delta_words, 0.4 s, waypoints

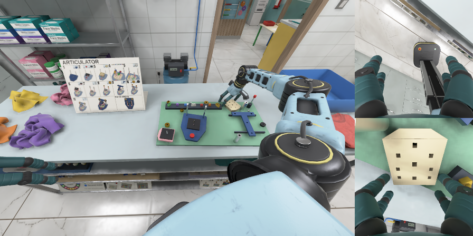R 325 543 611, -10 98 18, -87 0 -49, 86, tips 19 -51 131, 19 52 131, -19 50 131, -19 -50 131. L -344 299 52, 0 100 0, 84 0 55, 112, tips 19 66 131, 19 -66 131, -19 -66 131, -19 66 131. Base. Head -33 50. Camera 574, 0 76 64, 100 0 0

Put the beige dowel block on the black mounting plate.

R up 9 near 1 close 2t500500500i500499500m500501500r500499500 L right 0 tipaway 0 B500500500
